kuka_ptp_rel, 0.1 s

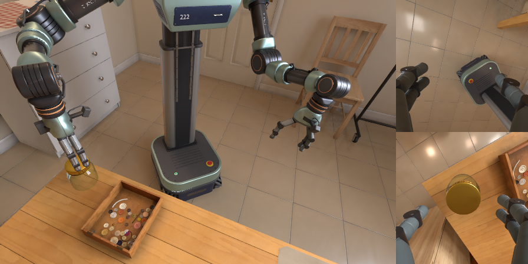R joints -3 67 97 -114 90 166, 414 -525 142, 0 0 -100, 94 35 0, 103, tips 0 -61 146, 12 60 147, -12 60 147. L joints 31 0 76 17 -109 63, 559 177 91, -6 -27 -96, -52 -82 26, 100, tips 0 59 145, 12 -58 147, -12 -58 147. Torso joints 716. Camera 937 -386 639, -66 33 -68, 39 92 6

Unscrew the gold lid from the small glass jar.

R: PTP_REL {A1 -0.11, A2 0.08, A3 0.04, A4 0.06, A5 -0.10, A6 0.04}
R: GRIP(102.9)
R: SET_thumb({thumb_x 0.0, thumb_y 2.3, thumb_z -0.2})
R: SET_index({index_x 0.0, index_y -0.9, index_z -0.3})
R: SET_middle({middle_x 0.0, middle_y -0.9, middle_z -0.3})
L: GRIP(100.5)
